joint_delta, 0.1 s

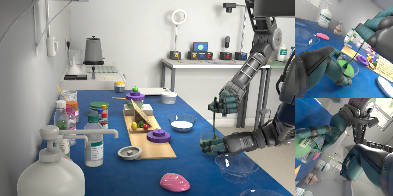R joints -42 26 -28 108 141 -36 127, 226 -22 152, 92 39 -4, -38 92 7, 0, tips 18 39 105, 20 50 106, 7 45 63, -10 43 56. L joints 24 16 -126 85 -55 -89 -165, 208 -31 25, 49 -74 -46, -84 -54 -2, 71, tips 15 -6 124, 24 -91 125, 6 -91 125, -10 -43 56. Torso joints 494. Base. Camera 584 889 433, -15 -96 -25, -99 14 3

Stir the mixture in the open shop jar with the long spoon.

R529505497495499510523500t503515491i503487491r500500500 L499498500498500500500485t502466495i499518500m499516498r500500500 B500500500
